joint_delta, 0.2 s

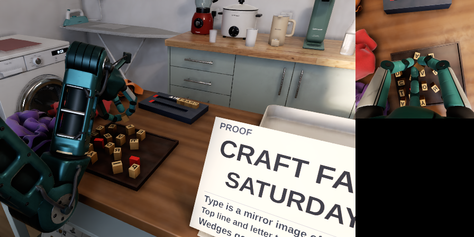R joints -2 14 139 28 -95 141, 496 63 87, 47 -1 -88, -56 -78 -29, 13, tips 0 -11 151, 14 8 152, -14 8 152. Torso joints 594. Base. Camera 1 -355 406, 79 39 -47, 45 -89 2

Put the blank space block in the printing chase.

R492501497498438255487t500499500i494496497m506497497 B500500500
